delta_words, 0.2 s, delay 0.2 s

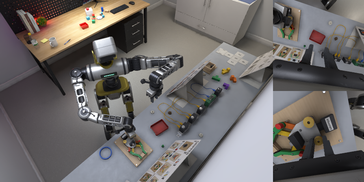R -106 1251 569, 0 100 0, -54 0 84, 24. L 74 956 697, 0 100 0, 69 0 72, 31. Base. Camera 1303, -4 78 63, 100 5 0

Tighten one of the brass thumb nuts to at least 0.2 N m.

R right 1 tipaway 0 open 15 B500500500
